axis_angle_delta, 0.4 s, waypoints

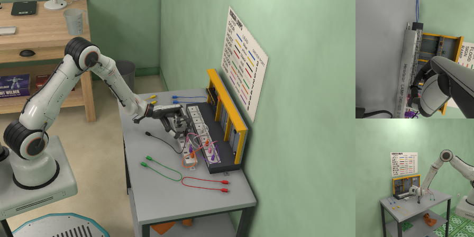R 723 16 845, 30 -83 -47, 95 27 13, 0, tips 24 52 153, 27 79 156, 9 64 89, -14 61 79, -31 60 72. Base. Camera 66 -1074 2033, 37 66 -65, 89 -45 4

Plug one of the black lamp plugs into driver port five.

position: -0.2 -0.4 -1.2; rotation: 0.23 -0.97 -0.10 2.1; gripper: 0.0; thumb: 0.4 1.8 -0.9; index: 0.2 -1.9 -1.1; middle: 0.0 0.0 0.0; ring: -0.1 0.0 0.0; little: 0.1 0.0 0.0
base: 0.0 0.0 0.0
